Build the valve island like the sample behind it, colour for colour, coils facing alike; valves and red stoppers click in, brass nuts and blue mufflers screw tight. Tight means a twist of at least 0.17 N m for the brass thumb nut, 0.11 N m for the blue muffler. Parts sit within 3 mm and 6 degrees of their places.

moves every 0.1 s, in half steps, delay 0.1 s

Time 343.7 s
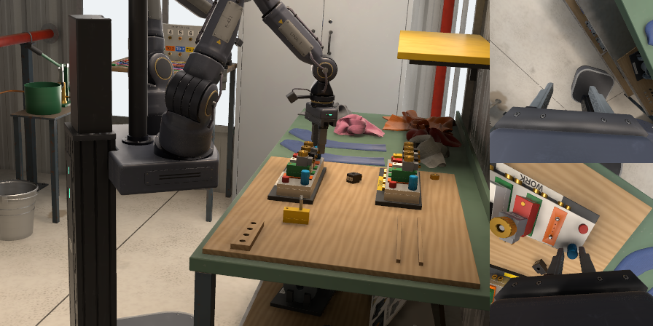C515 R553617722500600500469500595029e497504725 L477597848500600500554500416070e419497815

R502436483500488500500e466486496
R507444468500476500509e482484478
R512466446500462500500
R516484425500446500500
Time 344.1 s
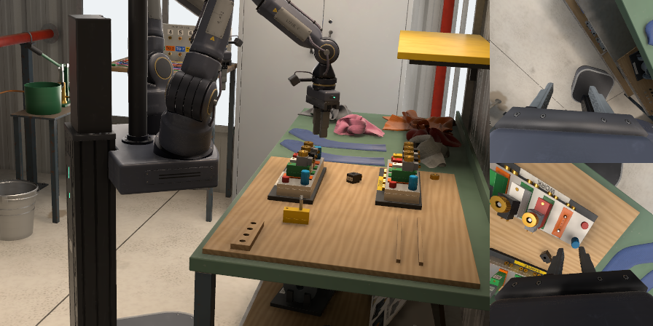C515 R554604719500600500461499592029e490501723 L477597848500600500554500416070e419497815

R518498403500430500500
R519502384500416500500
R512502369500406500500
R504502363500400500500
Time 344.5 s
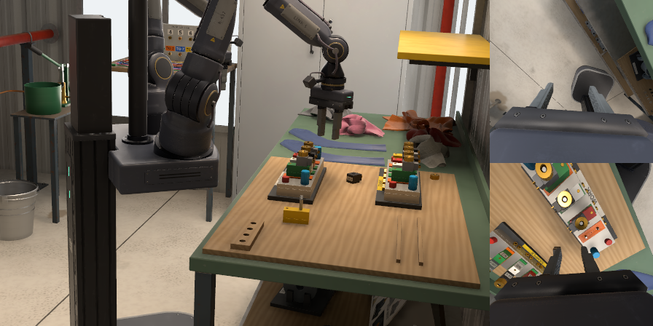C515 R558603701499600500423499564038e495498707 L477597848500600500554500416070e419497815

R494502362500398500500
R484502364500400500500
R472502365501400498500
R462502367501400498500
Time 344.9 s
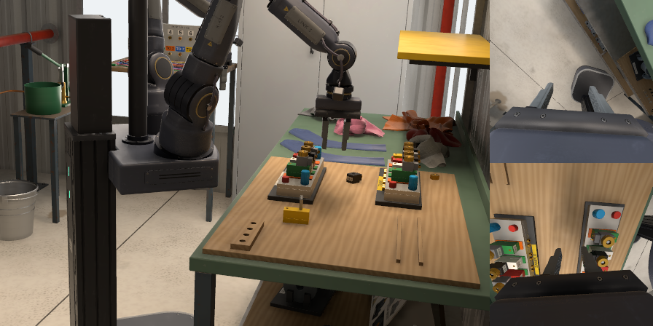C515 R557603672499600501400499498038e497497686 L477597848500600500554500416070e419497815

R451502367498398499500
R443502374498400499500
R437502385500406500500
R435502398500414500500
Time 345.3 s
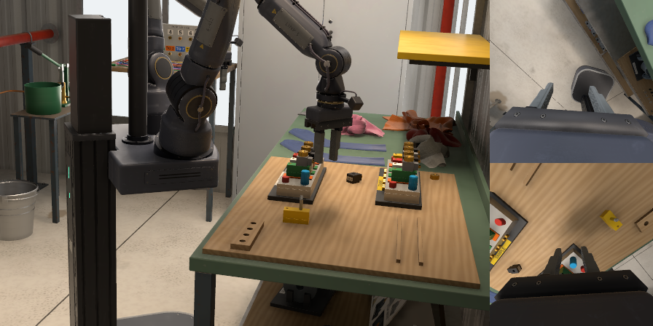C515 R548604645500600500427500432038e492498672 L477597848500600500554500416070e419497815

R441506414500426500500
R451512433500440500500
R464528452497456501500
R474544467497470501500
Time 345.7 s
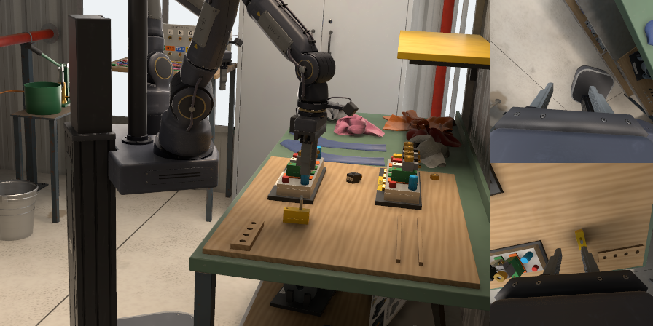C515 R536605626500600501471501404038e491499667 L477597848500600500554500416070e419497815

R486548484500484500500
R494538495500494500500
R497522501
R497510501
